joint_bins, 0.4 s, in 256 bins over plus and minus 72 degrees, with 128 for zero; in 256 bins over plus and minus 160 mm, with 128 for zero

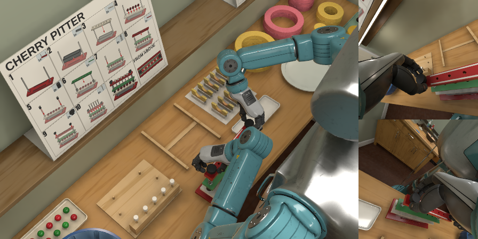R joints 54 33 -75 84 93 -100 -119, 338 -188 185, 0 0 -100, -98 20 0, 29, tips 15 25 125, 24 68 125, 7 69 125. L joints 25 6 -71 107 -13 -114 91, 326 15 184, 0 -1 -100, -88 -47 0, 30, tips 15 -24 124, 24 -69 125, 6 -70 125. Torso joints 549. Base. Camera -44 588 1383, 38 -44 -82, -76 -65 0

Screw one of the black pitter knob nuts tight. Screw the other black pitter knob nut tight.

126 130 131 128 129 132 135 26 128 131 127 128 125 127 128 125 127 129 133 126 132 131 134 122 64 128 129 128 128 131 128 128 133 128 128 128 128 128
